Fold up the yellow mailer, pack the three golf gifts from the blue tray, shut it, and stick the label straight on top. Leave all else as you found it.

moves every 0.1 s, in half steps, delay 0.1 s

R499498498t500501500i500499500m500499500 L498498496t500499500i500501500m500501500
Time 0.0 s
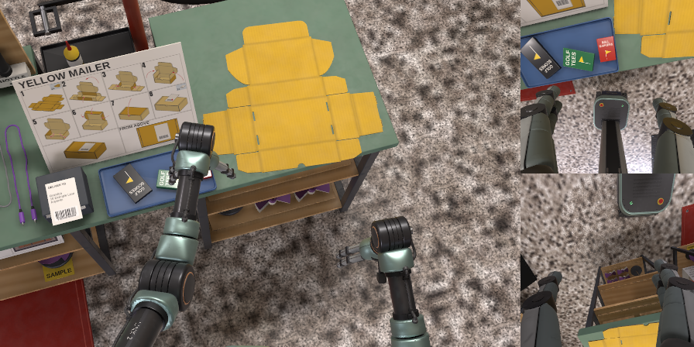C571 R576908340500600500400500496126t500425646i512574647m488574647e587866263 L472899389500600500600500505126t500575645i512426647m488426647e459842310

R492498512502514504500t500509500i500491500m500491500 L494498502502506495500t500491500i500509500m500509500
R483496537503534512500t500512500i500488500m500488500 L492496512506514489500t500488500i500512500m500512500
R475496554501546517500t500511500i500489500m500489500 L486496519508518484500t500489500i500511500m500511500
R471494560500552520500t500508499i500490499m500490499 L485494521510520483500t500492500i500511500m500511500
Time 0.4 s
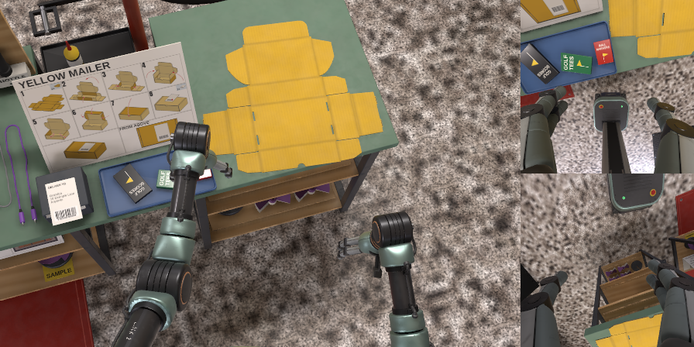C571 R573907346493600501402493516108t500437646i512562647m488562647e586866268 L471898392507600503600493496109t500564646i512438647m488438647e456843311

R470490558500550520500t500506500i500489500m500489500 L485492521512522482500t500493500i500511500m500511500
R471486555498550520500t500506500i500489500m500489500 L486490519515522483500t500494500i500511500m500511500
R471484555498550520500t500506500i500495500m500495500 L484488520515520483500t500494500i500504500m500504500
R469482556496550521500t500507500i500496500m500496500 L486486519515520485500t500494500i500504500m500504500
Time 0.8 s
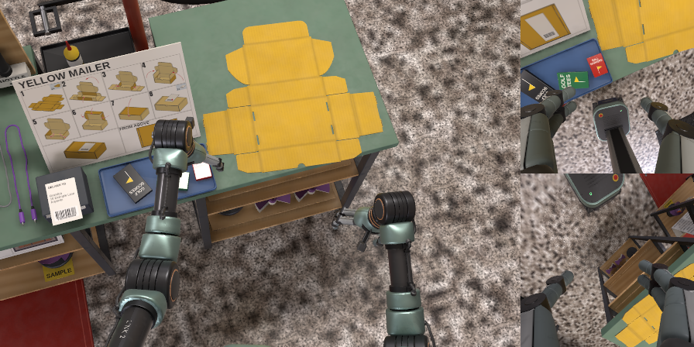C571 R567905359479598505416480551089t500444646i512550647m488550647e583865278 L468897397520597510596482480089t500556646i512449647m488449647e450844311

R467480557494550522500t500504500i500500499m500500499 L484482520515520485500t500495500i500499500m500499500
R467476557492548523500t500503501i500494500m500494500 L484482520515518485500t500498500i500506500m500506500
R467472557490548524500t500501500i500498500m500498500 L482480520518518486500i500503500m500503500
R467470555488548524500i500498500m500498500 L482478520519518488500t500499500i500500499m500500499
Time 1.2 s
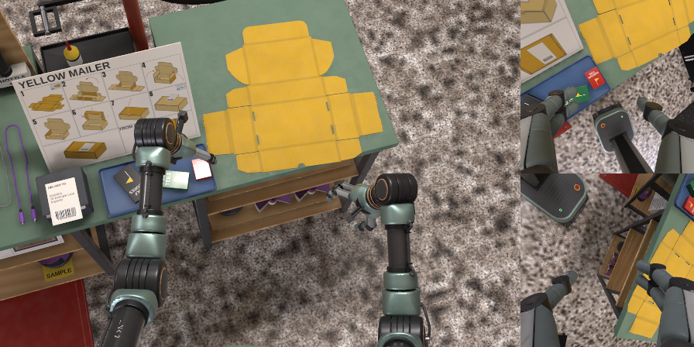C571 R560901372466594509444472578081t500448646i512547647m488547647e580862289 L466893402532593518590476464082t500552646i512453647m488453647e444845312

R466468553488546522500t500509499i500493500m500493500 L482476518519518488500t500490500i500506500m500506500
R466464553486546523500t500502499i500501500m500501500 L480472519521518489500t500497500i500500499m500500499
R466462553485546526500 L482472518521516489500t500495499i500505500m500505500
R465460551483544527500t500498500 L479472517521516489500t500502499i500498500m500498500
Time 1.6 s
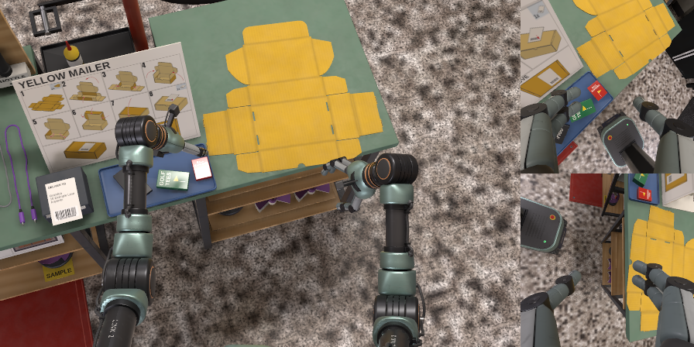C571 R552894384453587513478475594076t500452645i512546647m488546647e577858298 L462888407542587526583475449075t500547646i512455646m488455646e439845312

R465458551481544527500 L479468517522516491500
R464454550479542528500 L477466518525516492500t500503500i500497500m500497500
R464450548479542526500 L478466516525514492500
R465448547477540527500 L478466516525514492500
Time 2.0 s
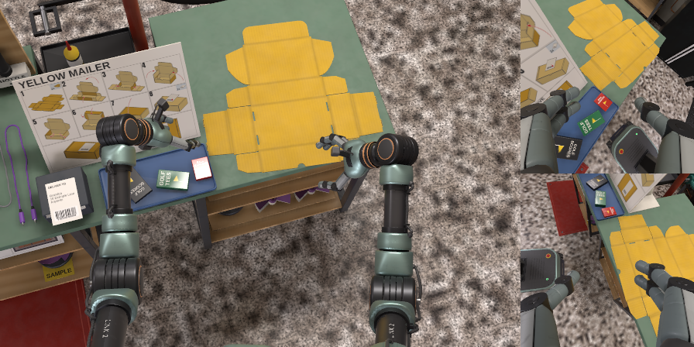C571 R545885395441579516512489599079t500451645i512547647m488547647e574852307 L458881411551579535575480436078t500549645i512453646m488453646e433845312

R463446546475540528500 L476462514525514492500
R464446543475538528500 L476460514526512494500
R473456533481528521500 L480468510520508496500
R488478514491512510500
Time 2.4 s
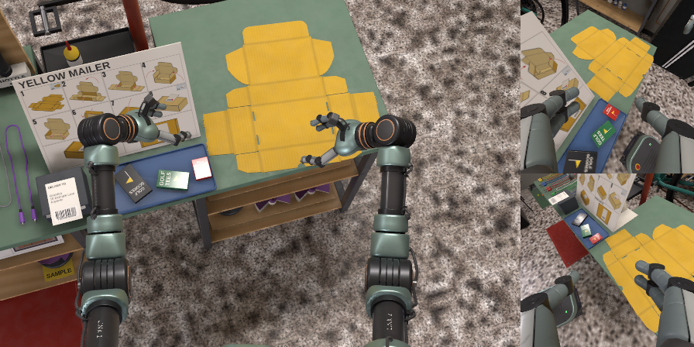C571 R538874405432570520537510592079t500452645i512547647m488547647e572846314 L454874415557570543568488428079t500549645i512453646m488453646e428845311

hold
R502498495
hold
hold
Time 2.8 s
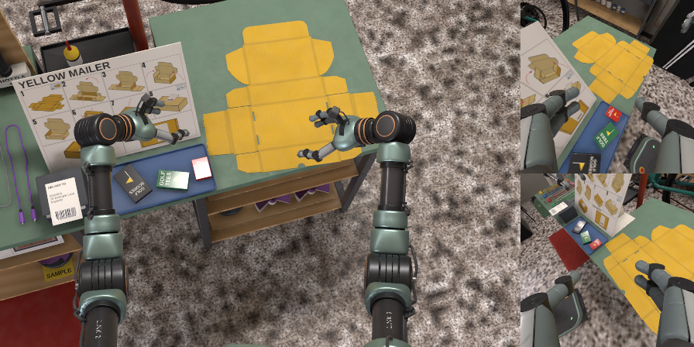C571 R537874405431569520538512592079t500452645i512547647m488547647e572845315 L454874415557570543568489427079t500549645i512453646m488453646e428845311

hold
R498498494 L500498494
R500496494
hold
hold
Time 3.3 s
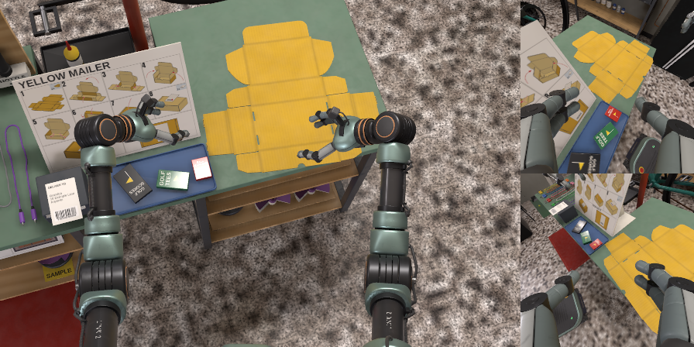C571 R537874405431569520538512592079t500452645i512547647m488547647e572846314 L454874415558570543568489427079t500549645i512453646m488453646e428845311

L499496498
B500499500
R499498498 B503495502
B507486506
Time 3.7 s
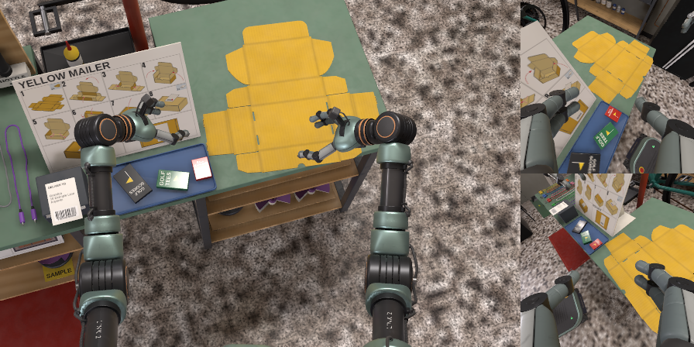C571 R537873405431570520538511592079t500452645i512547647m488547647e572846315 L454874415558569543568489428079t500549645i512453646m488453646e428845311

B511476510
L507500501500502500500 B515467513
B520459515
L508498499500500500500 B524451519
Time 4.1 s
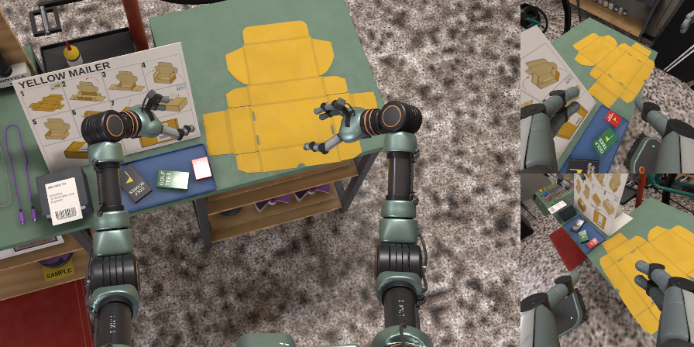C571 R544873413430570518535511593079t500452645i512547647m488547647e582846324 L459874420557569545570489429079t500549645i512453646m488453646e438845316

B527446521
B529442523
B531438524
B530438525
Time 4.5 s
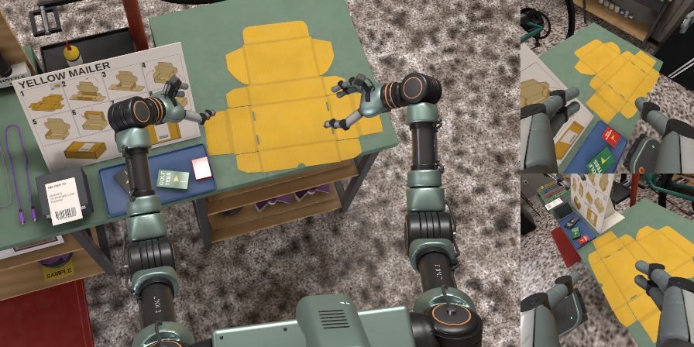C571 R556874429429569513528512595079t500452645i512547647m488547647e599846343 L471874431553569549575489434079t500549645i512453646m488453646e456845324

B531437525
B530440524
B528443523
B526446522
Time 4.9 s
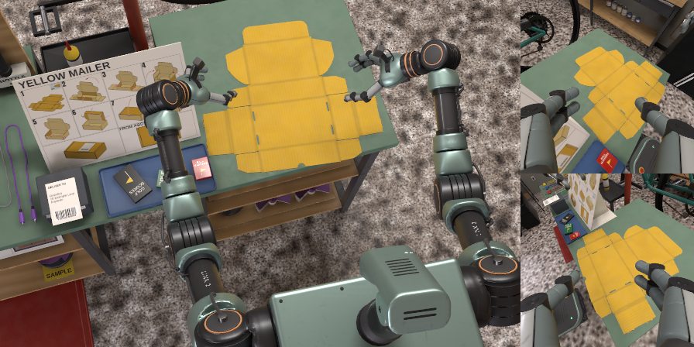C571 R567874447428569508522512597079t500452645i512547647m488547647e616846364 L483874442550569552579489440079t500549645i512453646m488453646e475845335

B524451519
B520459516
B515468512
B511476509
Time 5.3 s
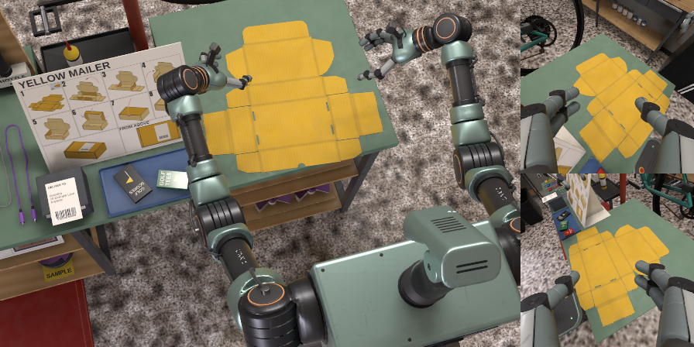C571 R575874460428569504517512598079t500452645i512547647m488547647e627846379 L491874451547570554582489444079t500549645i512453646m488453646e487845343

B507485506
hold
hold
hold
